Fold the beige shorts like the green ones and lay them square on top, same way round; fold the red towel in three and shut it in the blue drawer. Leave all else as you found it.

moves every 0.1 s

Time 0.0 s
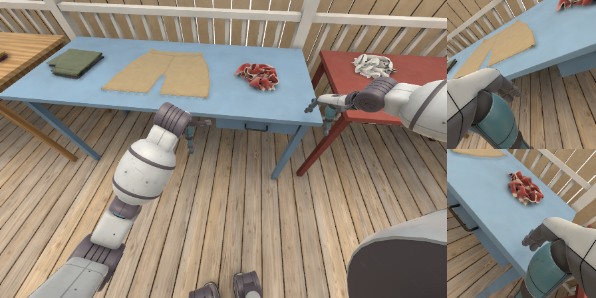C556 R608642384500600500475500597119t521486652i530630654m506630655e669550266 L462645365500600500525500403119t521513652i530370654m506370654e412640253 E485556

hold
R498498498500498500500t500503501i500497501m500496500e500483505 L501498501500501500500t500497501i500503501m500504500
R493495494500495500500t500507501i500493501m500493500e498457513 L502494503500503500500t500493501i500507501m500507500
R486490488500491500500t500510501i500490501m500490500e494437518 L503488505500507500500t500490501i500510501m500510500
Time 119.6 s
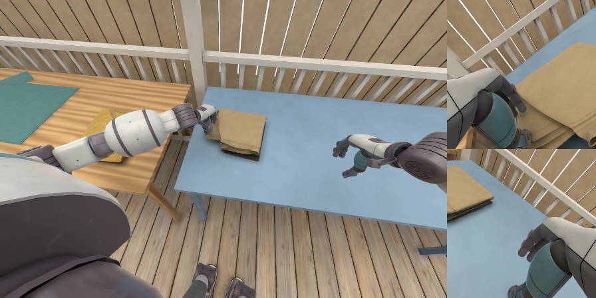C555 R606631324500600500507500600060t521518653i530598654m506598655e661572197 L483660400508598519465521409034t521469654i530415655m506414655e369606307 E522555

L483506503
L483505502
L483503502
L485500503
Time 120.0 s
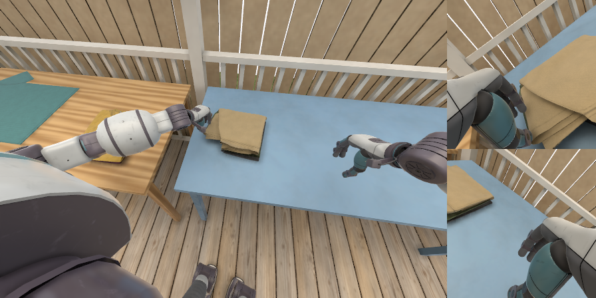C555 R606631324500600500507500600060t521518653i530598654m506598655e661572197 L476662401508598519465521409034t521469654i530415655m506414655e365602305 E522555

L488499502499499501500
L491495501498500501500e494487504
L493490500497500501500
L494485499497500501500
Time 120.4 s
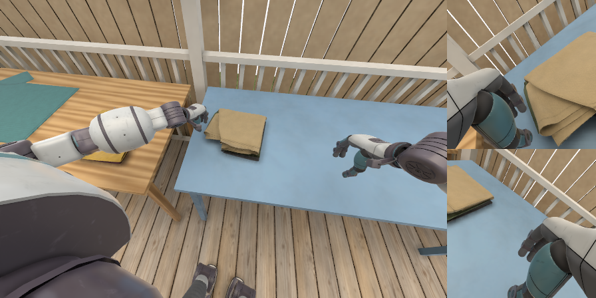C555 R606631324500600500507500600060t521518653i530598654m506598655e661572197 L472659401507598517465518408034t521469654i530415655m506414655e362597306 E522555

L496484498497500501500
L497483498
L498484498498500501500
L499488498
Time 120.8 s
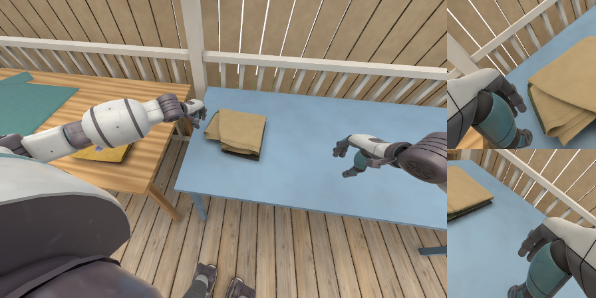C555 R606631324500600500507500600060t521518653i530598654m506598655e661572197 L470653400505599514465515408034t521469654i530415655m506414655e360593307 E522555

L500490500499500500500
L500495500
hold
hold
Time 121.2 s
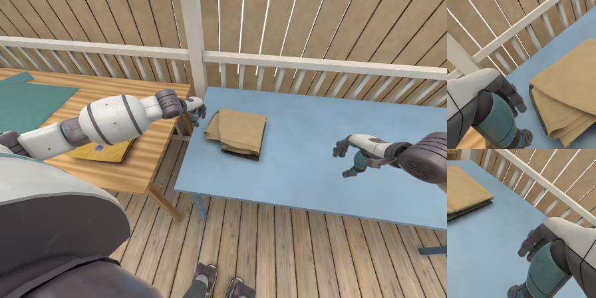C555 R606631324500600500507500600060t521518653i530598654m506598655e661572197 L470650400505599513465514407034t521469654i530415655m506414655e360592308 E522555

L503495496499504501500t500501500i500499500m500499500
L506488492498508501500t500505500i500496500m500496500
R500500500 L510480488497513502500t500508500i500492500m500492500
L513476485496516503500t500511500i500490500m500490500
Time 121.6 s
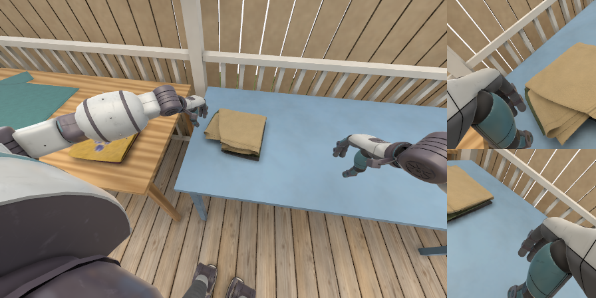C555 R606631324500600500507500600060t521518653i530598654m506598655e661572197 L472646397505599510455511411042t521473654i530411655m506411655e359588309 E522555

L514474484496518503500t500509500i500491500m500491500
L514474484496518502500
L514474484496518502500
L514474484496517502500
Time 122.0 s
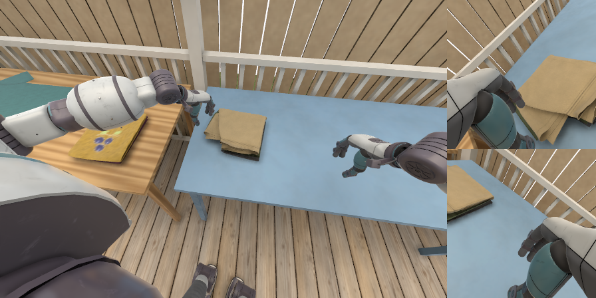C555 R606631324500600500507500600060t521518653i530598654m506598655e661572197 L478636390502600505434505425059t521482654i530402655m506402655e359581313 E522555

L512478486496514502500
L510483489496511502500
L505491494498507501500
hold
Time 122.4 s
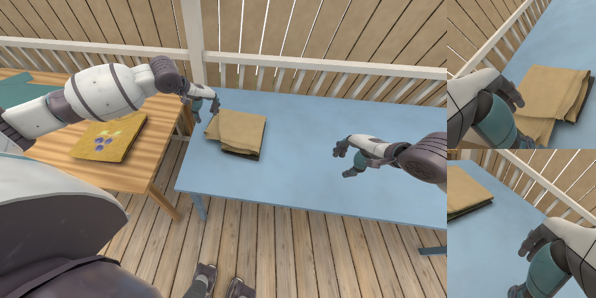C555 R606631324500600500507500600060t521518653i530598654m506598655e661572197 L482629385500600501423500436060t521482654i530402655m506402655e360579316 E522555

hold
hold
hold
B500499500
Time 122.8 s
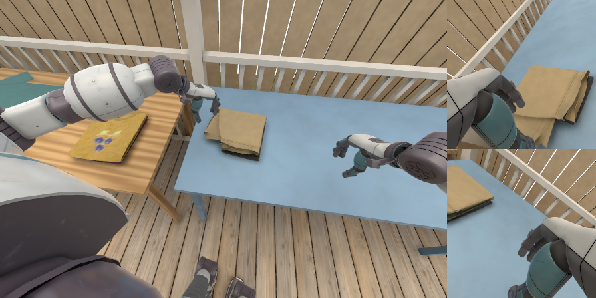C555 R606631324500600500507500600060t521518653i530598654m506598655e661572197 L482629385500600500423501437060t521482654i530402655m506402655e360579316 E522555

B500497500
L501500500 B501496500
B501494501
B501493501
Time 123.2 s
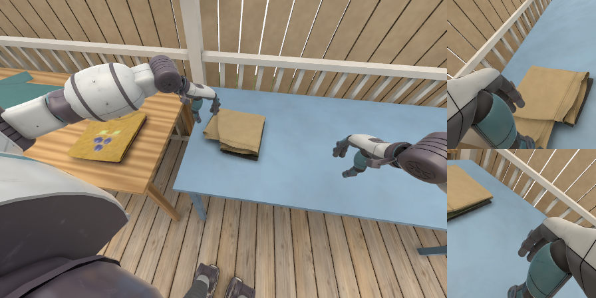C555 R606631324500600500507500600060t521518653i530598654m506598655e660572197 L482629385500600500423501437060t521482654i530402655m506402655e360579317 E522555

B501492501
B502491501
B502489501
B502488501
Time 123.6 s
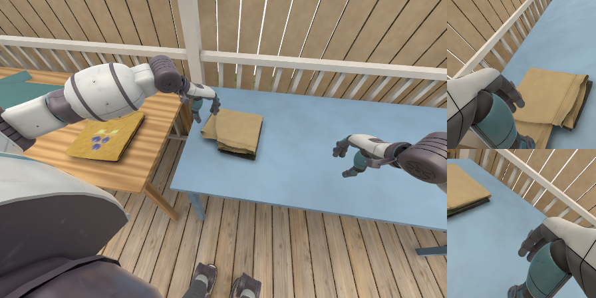C555 R606631324500600500507500600060t521518653i530598654m506598655e660572197 L482629385500600500423501437060t521482654i530402655m506402655e360579316 E522555

B502487502
B502485502
B502484502
B502483502
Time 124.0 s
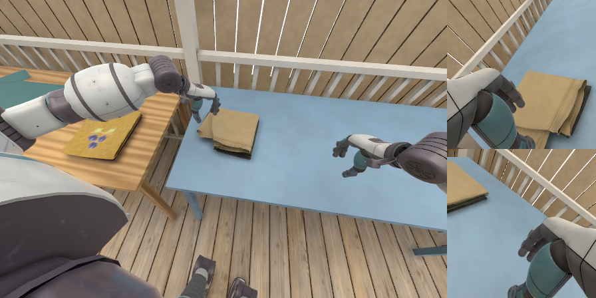C555 R606631324500600500507500600060t521518653i530598654m506598655e660572197 L482629385500600500423501437060t521482654i530402655m506402655e360579317 E522555

B503482502
B503480502
B503479502
B503478503
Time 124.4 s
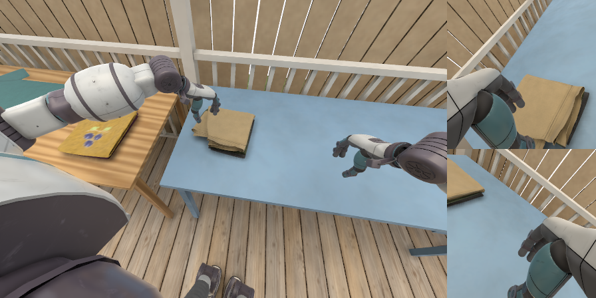C555 R606631324500600500507500600060t521518653i530598654m506598655e660572197 L482629385500600500423500437060t521482654i530402655m506402655e359579317 E522555

B504476503
B504475503
B504474503
B504474503
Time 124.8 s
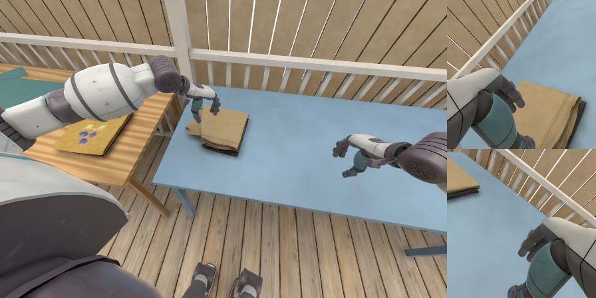C555 R606631324500600500507500600060t521518653i530598654m506598655e659572197 L482629385500600500423501437060t521482654i530402655m506402655e359579317 E522555

B504472503
B504471503
B504470503
B505469504
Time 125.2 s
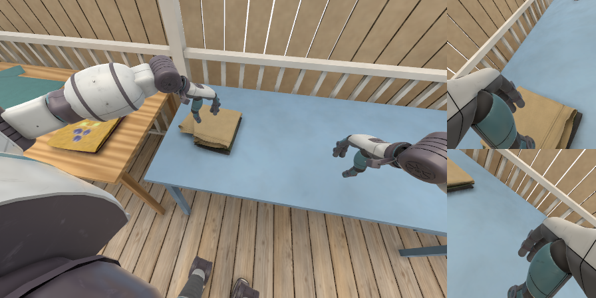C555 R606631324500600500507500600060t521518653i530598654m506598655e659572197 L482629385500600500423501437060t521482654i530402655m506402655e359579317 E522555

B505468504
B505467504
B505467503
B505466504
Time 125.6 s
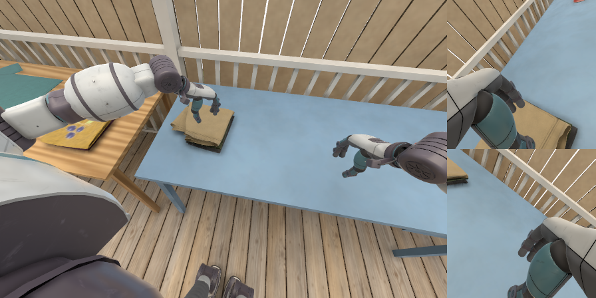C555 R606631324500600500507500600060t521518653i530598654m506598655e659572197 L482629385500600500423501437060t521482654i530402655m506402655e359580317 E522555

B505465504
B505463504
B506463504
B506462505
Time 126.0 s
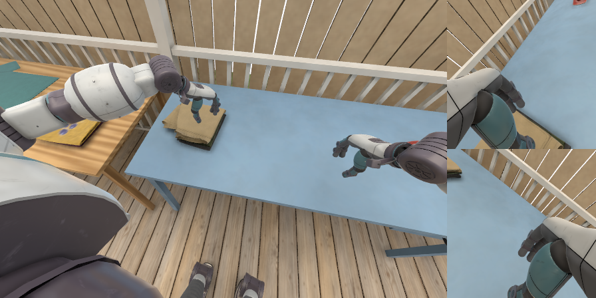C555 R606631324500600500507500600060t521518653i530598654m506598655e659572197 L482629385500600500423501437060t521482654i530402655m506402655e359580317 E522555

B506462505
B506461504
B506460504
B506459505
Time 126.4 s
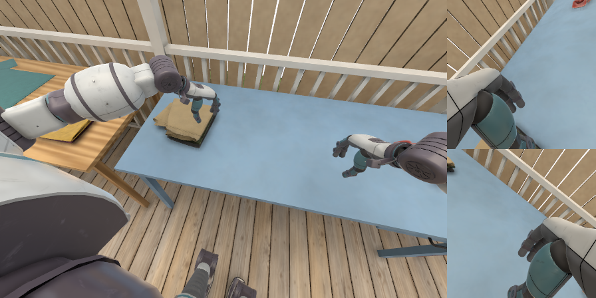C555 R606631324500600500507500600060t521518653i530598654m506598655e659572197 L482629385500600500423501437060t521482654i530402655m506402655e359579317 E522555

B506459505
B506459505
B506458504
B507458505
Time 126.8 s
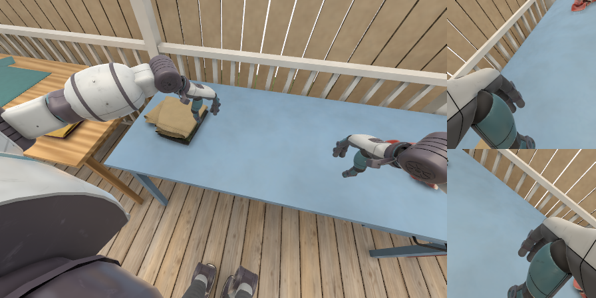C555 R606631324500600500507500600060t521518653i530598654m506598655e659572197 L482629385500600500423501437060t521482654i530402655m506402655e358579317 E522555

B507458505
B507457505
B506457505
B506456505
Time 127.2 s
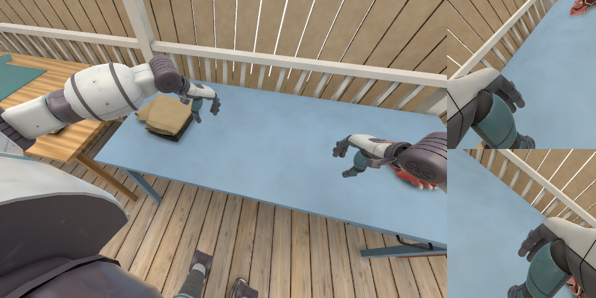C555 R606631324500600500507500600060t521518653i530598654m506598655e658572197 L482629385500600500423500437060t521482654i530402655m506402655e358579317 E522555

B506456505
B507456505
B507457505
B507456505
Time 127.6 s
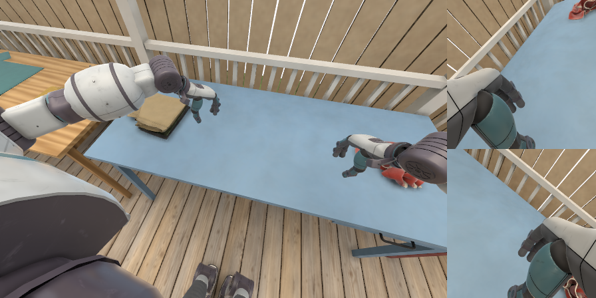C555 R606631324500600500507500600060t521518653i530598654m506598655e658572197 L482629385500600500423501437060t521482654i530402655m506402655e358579317 E522555

B507456505
B507456505
B506456505
B506456505
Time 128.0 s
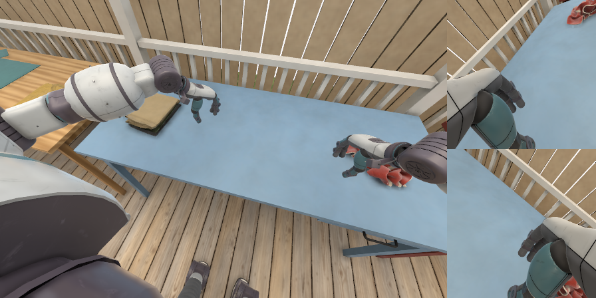C555 R606631324500600500507500600060t521518653i530598654m506598655e661572197 L482629385500600500423501437060t521482654i530402655m506402655e360579316 E522555

B507456505
B507457505
B507457505
B506457505
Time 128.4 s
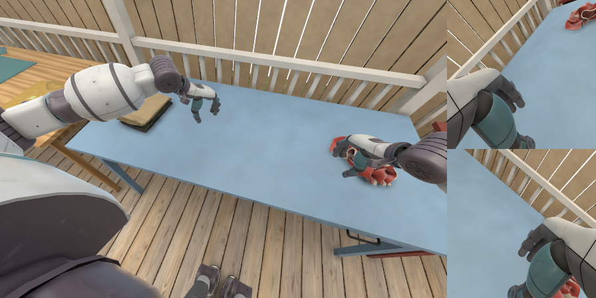C555 R606631324500600500507500600060t521518653i530598654m506598655e658572197 L482629385500600500423500437060t521482654i530402655m506402655e358579317 E522555

B506457505
B506458505
B507458505
B507458505
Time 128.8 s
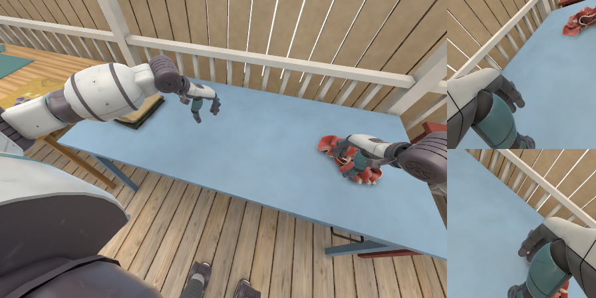C555 R606631324500600500507500600060t521518653i530598654m506598655e659572197 L482629385500600501423501437060t521482654i530402655m506402655e358580317 E522555

B506459504
B506460504
B506460504
B506460505
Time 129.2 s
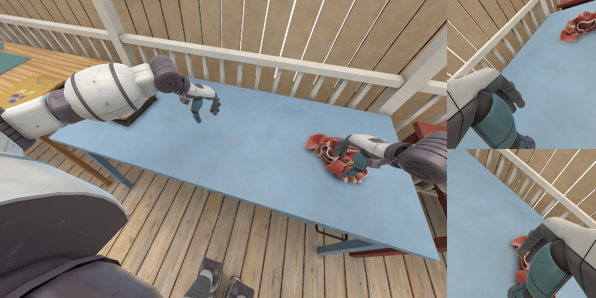C555 R606631324500600500507500600060t521518653i530598654m506598655e659572197 L482629385500600500423501437060t521482654i530402655m506402655e358580317 E522555

B506461505
B506462505
B505463504
B505464504
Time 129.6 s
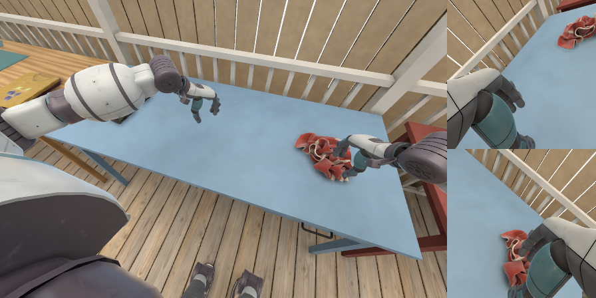C555 R606631324500600500507500600060t521518653i530598654m506598655e659572197 L482629385500600500423500437060t521482654i530402655m506402655e358579317 E522555

B505464504
B506465504
B505466504
B505467504
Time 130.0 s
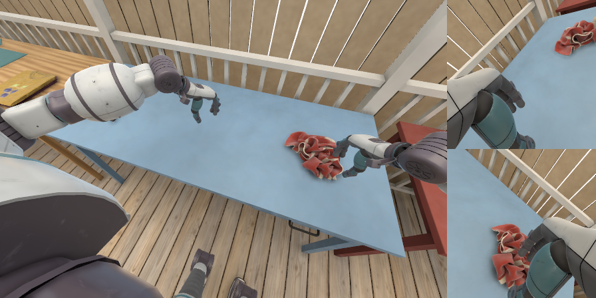C555 R606631324500600500507500600060t521518653i530598654m506598655e659572197 L482629385500600500423500437060t521482654i530402655m506402655e358579317 E522555

B505467504
B505468503
B504470503
L500500500 B504471503
